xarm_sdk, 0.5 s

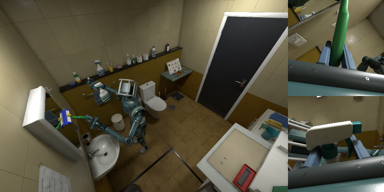R 308 -123 699, -27 96 -2, 96 27 0, 63. L 552 1 504, 47 -77 43, -70 -3 71, 23. Base. Camera 408 961 1374, -39 -64 -66, -82 57 -7
right.set_servo_cartesian([307.5, -122.5, 699.3, 174.6, -89.1, 111.0])
right.set_gripper_position(485)
left.set_servo_cartesian([551.8, 0.7, 503.8, 58.7, -33.6, 50.4])
left.set_gripper_position(181)
base.move(0.0, 0.0, 0.0)

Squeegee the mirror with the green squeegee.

right.set_servo_cartesian([309.0, -122.0, 700.0, 203.0, -89.1, 82.6])
right.set_gripper_position(465)
left.set_servo_cartesian([559.4, 3.9, 384.4, 62.0, -32.2, 49.1])
left.set_gripper_position(6)
base.move(0.1, 0.0, 0.0)
